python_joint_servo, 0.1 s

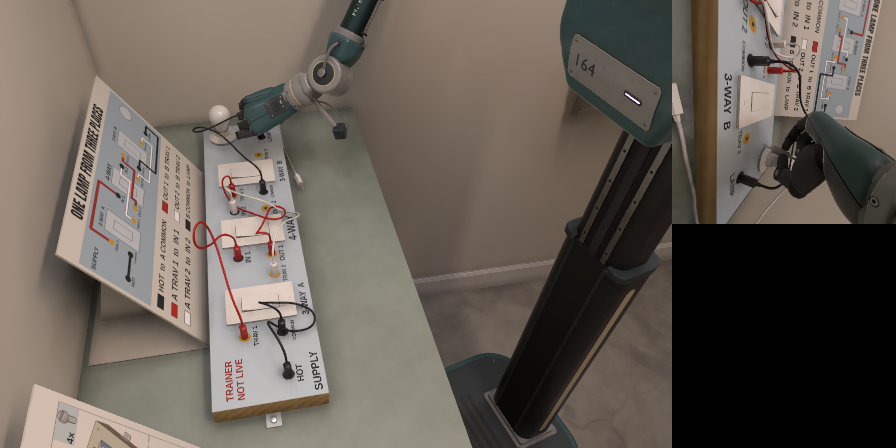R joints -2 83 -53 98 -36 -39 72, 405 -537 94, 29 -70 -65, 92 38 0, 1, tips 18 35 107, 18 56 108, 6 45 63, -10 43 56, -22 42 51. Torso joints 898. Base. Camera 609 394 787, -28 -63 -72, -92 39 1
arm.servo_j([-0.030, 1.446, -0.927, 1.709, -0.636, -0.681, 1.264])
arm.gripper.move(0.001)
arm.move_thumb(0.018, 0.035, 0.107)
arm.move_index(0.018, 0.056, 0.108)
arm.move_middle(0.006, 0.045, 0.063)
arm.move_ring(-0.010, 0.043, 0.056)
arm.move_little(-0.022, 0.042, 0.051)
torso.move(0.898)
base.move(0.000, 0.000, 0.000)

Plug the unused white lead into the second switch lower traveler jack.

arm.gripper.move(0.000)
arm.move_thumb(0.018, 0.040, 0.104)
arm.move_index(0.019, 0.051, 0.105)
